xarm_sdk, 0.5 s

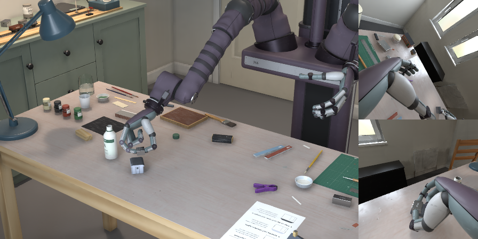R 885 -151 59, 43 43 -79, 71 -70 0, 10, tips 16 23 122, 17 58 124, 7 38 66, -9 37 58, -23 35 52. L 578 255 263, 67 -72 -19, -61 -68 41, 114, tips 15 24 137, 21 -109 141, 4 -109 141, -13 -110 136, -28 -111 118. Camera 2007 874 889, -72 -55 -43, -61 79 -2
right.set_servo_cartesian([884.8, -150.8, 59.2, 179.9, -37.6, 45.3])
right.set_gripper_position(76)
right.move_thumb(15.9, 22.8, 122.2)
right.move_index(16.7, 57.9, 123.6)
right.move_middle(6.8, 38.0, 65.8)
right.move_ring(-9.2, 36.9, 57.8)
right.move_little(-23.3, 35.2, 52.1)
left.set_servo_cartesian([578.1, 254.9, 262.6, 115.5, -63.3, 19.7])
left.set_gripper_position(850)
left.move_thumb(15.0, 24.4, 137.4)
left.move_index(21.1, -109.3, 140.6)
left.move_middle(4.0, -109.3, 140.5)
left.move_ring(-12.6, -110.0, 135.9)
left.move_little(-28.0, -111.1, 118.1)

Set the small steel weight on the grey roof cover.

right.set_servo_cartesian([890.2, -166.0, 52.0, 180.3, -37.6, 45.8])
right.set_gripper_position(0)
right.move_thumb(16.0, 27.8, 120.0)
right.move_index(18.3, 47.8, 118.8)
right.move_middle(6.8, 38.1, 65.9)
right.move_ring(-9.2, 37.0, 57.8)
right.move_little(-23.3, 34.9, 52.1)
left.set_servo_cartesian([578.1, 254.9, 262.5, 115.6, -63.3, 19.5])
